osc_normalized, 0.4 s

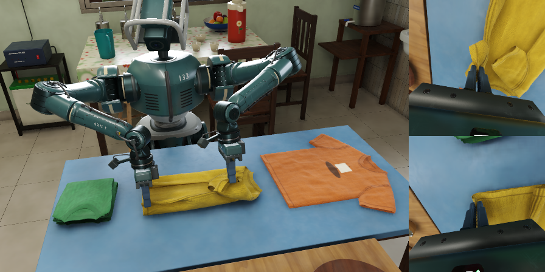R 495 -120 846, 24 0 -97, -97 -1 -24, 4. L 507 144 900, 25 1 -97, -97 -1 -25, 6. Base. Camera 1347 -76 1578, -84 14 -52, 19 98 -4

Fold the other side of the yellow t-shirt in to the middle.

[-0.083, -0.004, -0.008, -0.001, -0.131, 0.000, 0.89, -0.223, -0.008, -0.049, 0.011, -0.130, 0.312, 0.87, 0.000, 0.000, 0.000]
